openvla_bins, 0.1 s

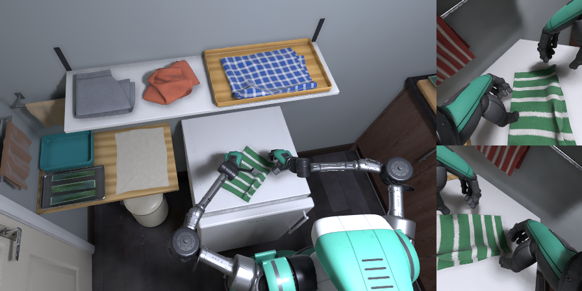R 250 90 1388, -19 47 86, -28 -87 41, 46, tips 15 16 125, 21 77 125, 4 77 125, -13 77 122, -27 79 109. L 90 97 1379, 12 46 88, -15 89 -44, 46, tips 15 -16 125, 21 -77 126, 4 -77 126, -12 -77 121, -28 -79 109. Base. Camera 1360, 4 -47 -88

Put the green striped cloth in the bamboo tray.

126 130 127 128 131 137 120 128 128 128 128 128 128 128 128 128 128 128 128 128 128 128 128 125 130 128 134 137 121 128 128 128 128 128 128 128 128 128 128 128 128 128 128 128 128 128 128
